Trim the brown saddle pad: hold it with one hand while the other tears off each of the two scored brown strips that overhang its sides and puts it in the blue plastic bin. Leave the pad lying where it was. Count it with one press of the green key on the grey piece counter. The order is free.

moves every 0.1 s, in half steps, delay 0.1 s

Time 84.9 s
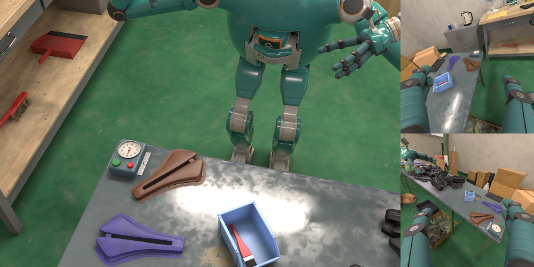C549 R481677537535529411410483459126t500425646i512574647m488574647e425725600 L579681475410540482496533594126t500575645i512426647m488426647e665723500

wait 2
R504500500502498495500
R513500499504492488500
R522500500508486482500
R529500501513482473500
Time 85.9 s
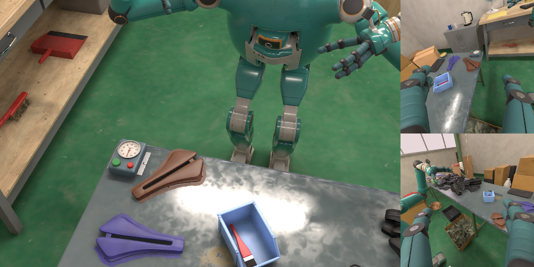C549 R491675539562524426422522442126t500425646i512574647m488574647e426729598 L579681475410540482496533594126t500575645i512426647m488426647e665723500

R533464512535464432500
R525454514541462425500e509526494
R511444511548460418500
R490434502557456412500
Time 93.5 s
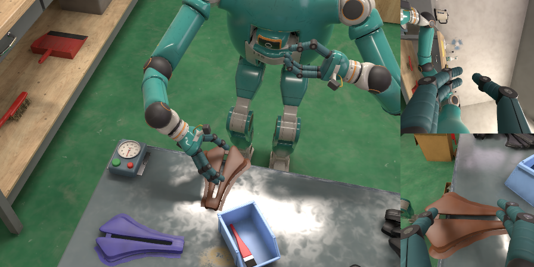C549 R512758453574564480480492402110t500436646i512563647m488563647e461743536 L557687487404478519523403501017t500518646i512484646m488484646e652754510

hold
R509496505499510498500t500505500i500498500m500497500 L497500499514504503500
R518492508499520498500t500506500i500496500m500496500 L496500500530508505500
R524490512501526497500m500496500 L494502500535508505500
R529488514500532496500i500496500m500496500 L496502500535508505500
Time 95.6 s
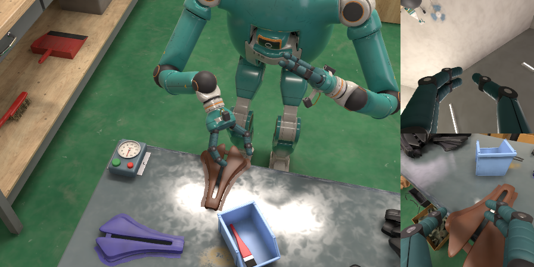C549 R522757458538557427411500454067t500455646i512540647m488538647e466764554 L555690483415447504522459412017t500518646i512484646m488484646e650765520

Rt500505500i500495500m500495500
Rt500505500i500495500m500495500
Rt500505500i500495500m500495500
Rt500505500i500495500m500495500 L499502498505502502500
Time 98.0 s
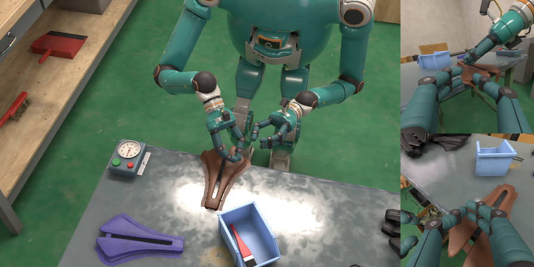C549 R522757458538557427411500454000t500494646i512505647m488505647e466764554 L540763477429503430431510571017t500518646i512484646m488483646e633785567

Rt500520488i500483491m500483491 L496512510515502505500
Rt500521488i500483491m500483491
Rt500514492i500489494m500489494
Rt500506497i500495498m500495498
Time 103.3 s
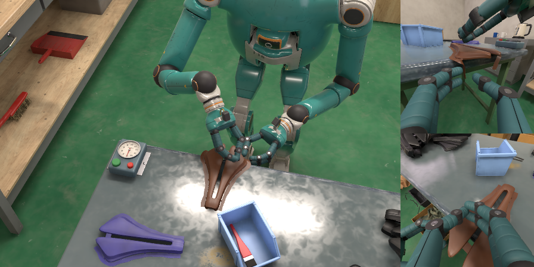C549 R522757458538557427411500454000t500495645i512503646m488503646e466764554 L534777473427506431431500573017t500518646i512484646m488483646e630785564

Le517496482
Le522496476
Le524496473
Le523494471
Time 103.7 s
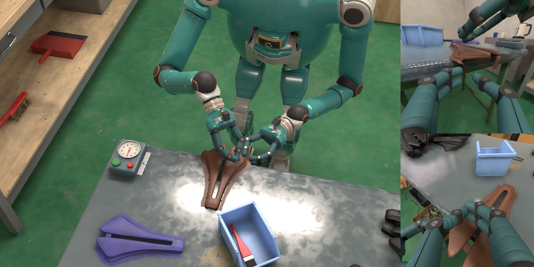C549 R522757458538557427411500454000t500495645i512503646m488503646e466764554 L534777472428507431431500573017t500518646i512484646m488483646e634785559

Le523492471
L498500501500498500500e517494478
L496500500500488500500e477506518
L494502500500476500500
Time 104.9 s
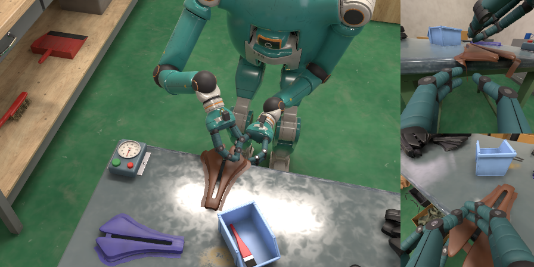C549 R522757458538557427411500454000t500495645i512503646m488503646e466764554 L531778469455506411411500545017t500518646i512484646m488483646e607784576

L494500490
hold
hold
hold
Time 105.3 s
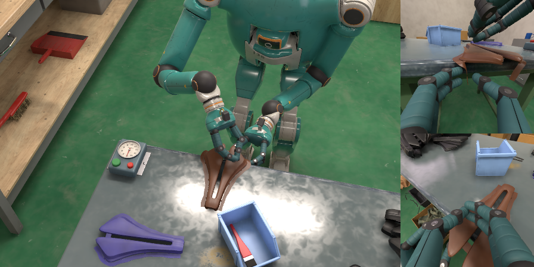C549 R522757458538557427411500454000t500495645i512503646m488503646e465764554 L530778467455506411411500545017t500518646i512484646m488483646e606784575

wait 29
R500506500 L498496501t500496500i500504500m500504500
R500512500 L498494501t500495500i500505500m500505500
R500516500 Lt500495500i500505500m500505500
R500516500 Lt500495500i500505500m500505500
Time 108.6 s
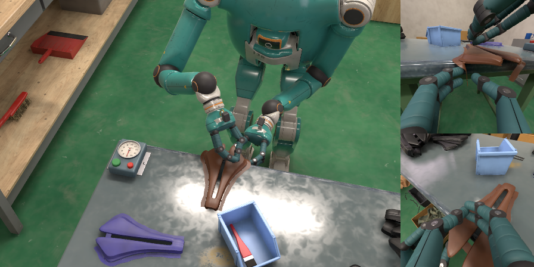C549 R522759458538557427411500454000t500495645i512503646m488503646e466765555 L530777468455506411411500545009t500513646i512488647m488488647e606784575

R500520500 Lt500495500i500505500m500505500
R500526500 Lt500495500i500505500m500505500
R501534502 Lt500495500i500505500m500505500
R501544502 Lt500495500i500505500m500505500
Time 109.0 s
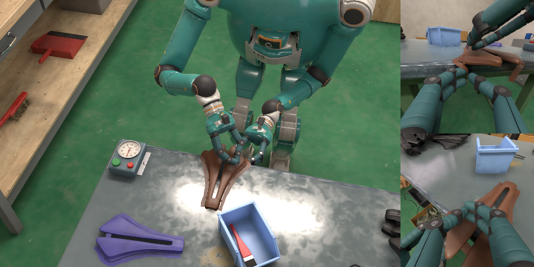C549 R522760458538555425411499454000t500495645i512503646m488502645e466766557 L530777468455506411411500545000t500508646i512493647m488493647e606784575

R502544504e498506512 Lt500495500i500505500m500505500
R502544504t500501499 L499502498t500494500i500506500m500506500
R502544504510500503500 Lt500492496i500507497m500507497
Lt500479488i500518491m500517491
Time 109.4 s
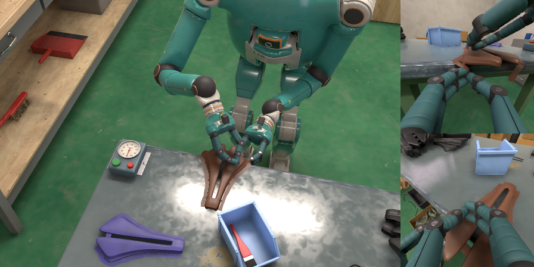C549 R522760458538554425411499454000t500495644i512503646m488502644e465766557 L530777468455506411411500545000t500506647i512494649m488495648e606784575

Lt500469479i500526485m500525485
Rt500501500m500500502 Lt500467478i500528484m500527485
L498502496t500469479m500525485
Rm500501502
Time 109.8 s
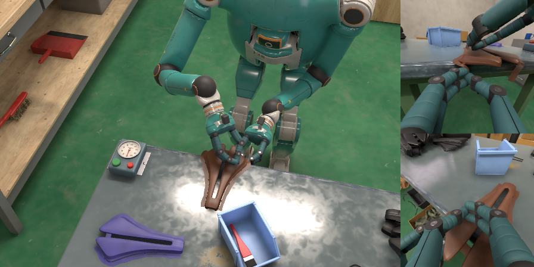C549 R522760458538554425411498454000t500495644i512503646m488502644e465766557 L530777468455506411411500545000t500503645i512495648m488499646e606784575

Lm500523486
hold
Rt500500499
hold
hold
Ri500498500
hold
hold
hold
Rt500501500
hold
hold
hold
hold
Ri500499499
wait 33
R500546504 L505500502500506494500
L514496507499514487500
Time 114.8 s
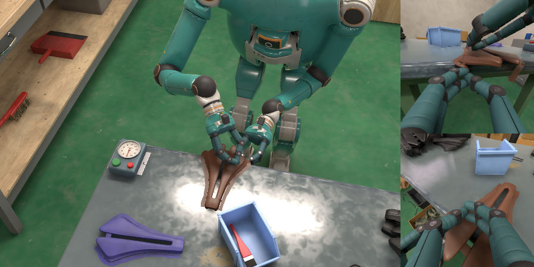C549 R522760458538554425411498454000t500494644i512502646m488502644e465766557 L531777468452507412412503548000t500502645i512495647m488499646e608785573

R502548504 L517494510498518486500
R502550504m500502502 L515494511497516486500
L514494507496514484500
L512492504496514484500
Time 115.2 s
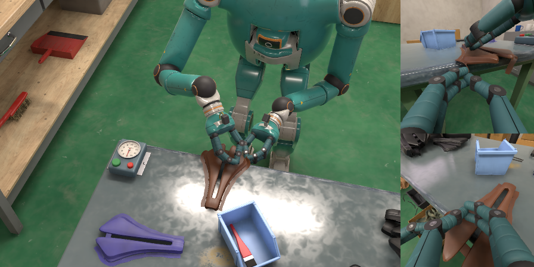C549 R522761458538553425411498454000t500494644i512502646m488501643e465766557 L534775470445511417418513556000t500502645i512495648m488499646e624786562

L512490502494516485500
Rt500500499 L513488499494514485500
L509484496494514485500
L506484493492512486500
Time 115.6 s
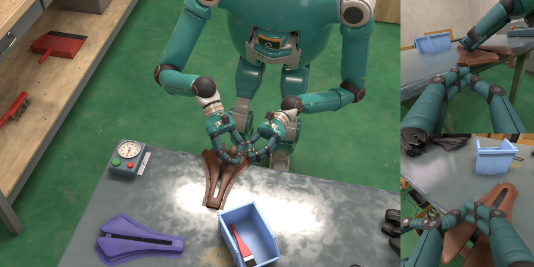C549 R522761458538554425411499454000t500493644i512502646m488500642e466766557 L536772470438515423427524564000t500502645i512496648m488499646e635783550

Rt500501500 L505482491492512486500e539476441
Rm500505504 L504482490494512485500
Rt500501500 L503480486494512485500
L500480483493512483500
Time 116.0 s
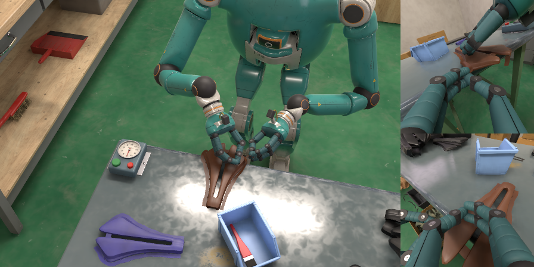C549 R522761458538554425411499454000t500493644i512502646m488500642e466766557 L536769468433519429438537569000t500502645i512497648m488499646e642778538

L499478481493510483500
L498474479491510484500
L495462472490512480500
L492448460488512475500
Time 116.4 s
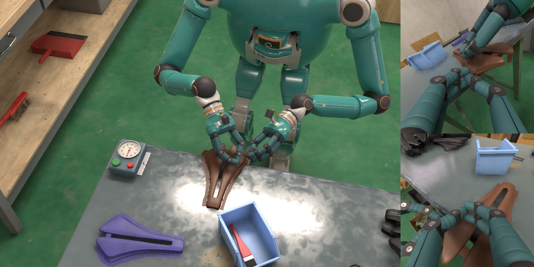C549 R522761458539554425411499454000t500493644i512502646m488500642e466766557 L535766464431526433449547571000t500503645i512497648m488499646e646770524

Rt500500499 L488432444483512474500e500422399
Rt500500499m500506504 L483430436484510476500e489416403
Rt500506498i500495498m500500502 L478450442487508479500e483430427
Rt500517492i500487494m500492498 L479448448488506486500e481442443
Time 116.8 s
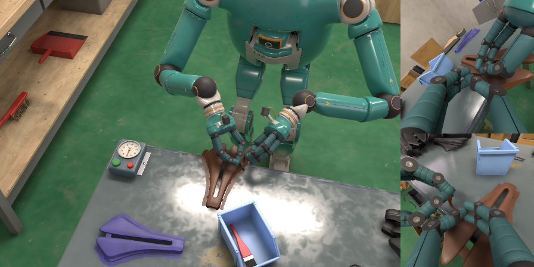C549 R523761458539554425411499454000t500493643i512501645m488499642e466766557 L532753453431531435464564568000t500503645i512498647m488499646e644753505

Rt500527484i500480488m500484493 L482450460493504492500
Rt500526483i500480488m500483492 L486446471495502498500
Rt500525484 L489444479
Rt500521486i500484490m500488494 L493472488
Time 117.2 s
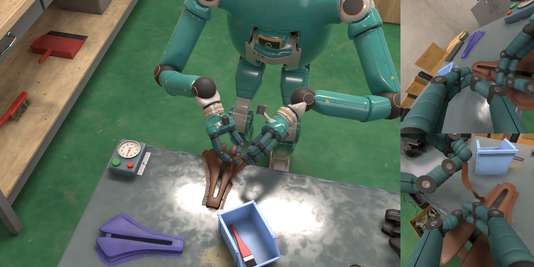C549 R522761458538554425411499454000t500498642i512499645m488498641e466766557 L529742447431530435468568566000t500503645i512498648m488499646e640745498

Rt500515491i500489493m500492497 L488498487
Rt500509495i500494496m500497500 L485510489
Rt500503498i500499499m500501502 L489510494
Rt500497501i500503501m500506504
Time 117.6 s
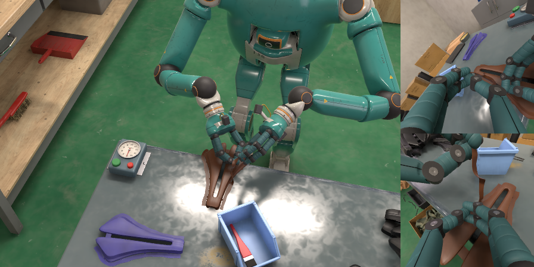C549 R522761458539554425411499454000t500496643i512500645m488499641e466766557 L527742445431530435467568566000t500503645i512498648m488499646e638745497

Rt500497501i500503501m500507505 L498504496
hold
Rt500498500
hold
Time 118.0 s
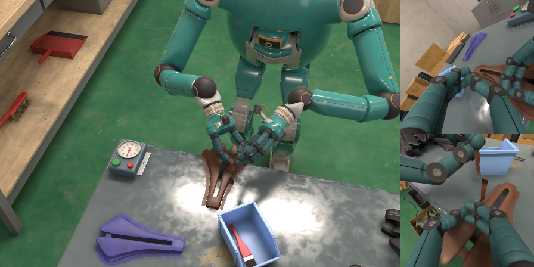C549 R523761458539554425411499454000t500493644i512503646m488499642e466766557 L527742445431530435467568566000t500503645i512498648m488499646e638745497

Rm500507505
hold
hold
Rt500499500
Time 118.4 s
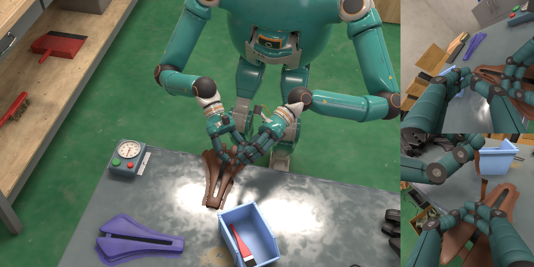C549 R523761458539554425411499454000t500493643i512503646m488499641e466766557 L527742445431530435467568566000t500503645i512498648m488499646e638746497

hold
Ri500499500m500508504
hold
Rt500499500m500508505
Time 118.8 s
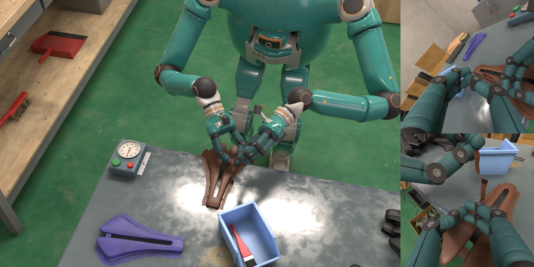C549 R523761458539554425411499454000t500492643i512503646m488499641e466766557 L527742445431530435467568566000t500503645i512498648m488499646e638746497

Rm500508505
hold
R496540506i500499500
R496526506t500499501 L498500494
R496508506 L495496493
R496492506i500499500 L496494495
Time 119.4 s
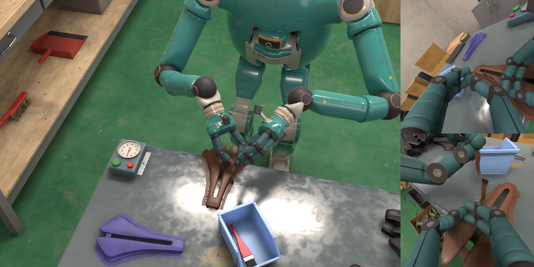C549 R523761458538555426411499454000t500491643i512502646m488500642e466766556 L527742444431530435467567566000t500503645i512498648m488499646e637745496

R491482495 L496494495
R480482467t500507496i500494497m500498499 L496494495
R469492446t500518489i500486492m500486493 L497496497
R465496436t500524483i500480488m500479488 L497496497
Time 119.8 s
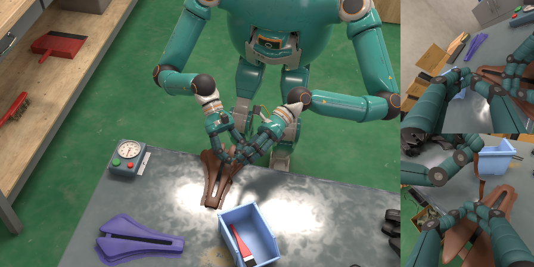C549 R519758454538557427411500454000t500493642i512501645m488504645e465762551 L526740443431530435467568566000t500503645i512498648m488499646e637744496

R468502444t500516490i500486492m500486493 L497496497
R482520471t500508496i500492496m500493497 L497494497
R495536493t500501500i500498499m500499500 L497494497
R500542500t500495502i500503501m500503502 L494494496
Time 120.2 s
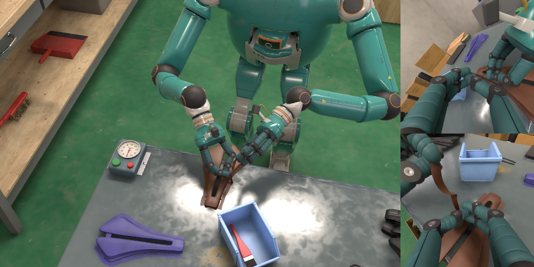C549 R514760444538557427411500454000t500497640i512498644m488501643e465760549 L525739443431531435467567566000t500503645i512498648m488499646e636743495

R501546502t500494502i500504501m500505503e500510515 L495488493
R501546502t500495502i500503501 L494468490
R502546504t500496502m500506504 L494450485e489462479
L491442484e488456475
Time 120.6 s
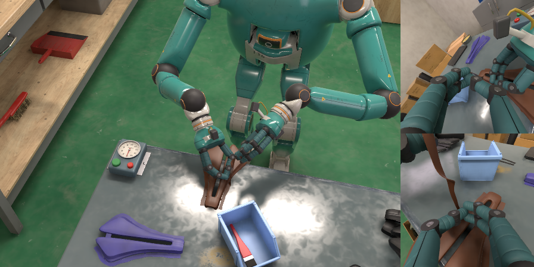C549 R514761444538554425411499454000t500492642i512502645m488500642e465760550 L524732441431531435467567566000t500503645i512498648m488499646e634739492

L491442484e486460477
Rt500501500i500499500m500504504 L491444484
R502540506t500513494i500490495m500495500 L493448483
R502526506t500524487i500482490m500487496 L490462480
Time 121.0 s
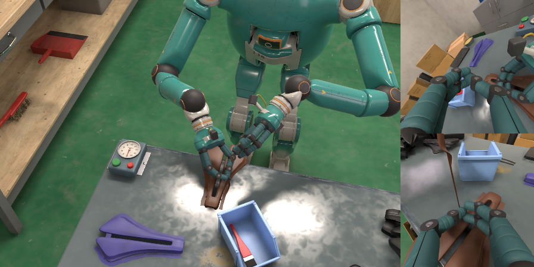C549 R514761444538555425411499454000t500492642i512501645m488499641e465761550 L522720438430529434467568565000t500503645i512498647m488499646e631731488

R502508504t500527484i500480488m500484493 L491518478
R501494502t500524485m500483492 L489522472
R500482496t500523486m500483491 L490518476
R491480473t500518489i500486492m500487494 L489514479
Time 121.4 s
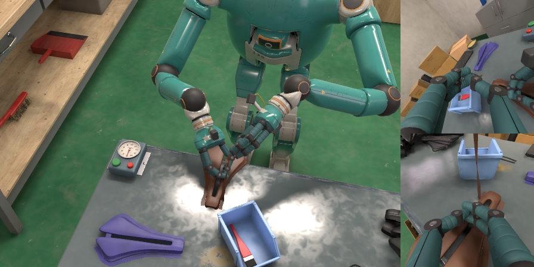C549 R514760444538557427411500454000t500498641i512498644m488498643e465759548 L520723433431530435467567566000t500503645i512498647m488499646e628732488

R480490452t500512493i500491495m500492496 L492512480
R477498443t500507496i500495497m500497498 L495506483
R480502450t500503499i500497499m500498500 L498496490
R489518474t500514492i500488494m500489495 L498490494
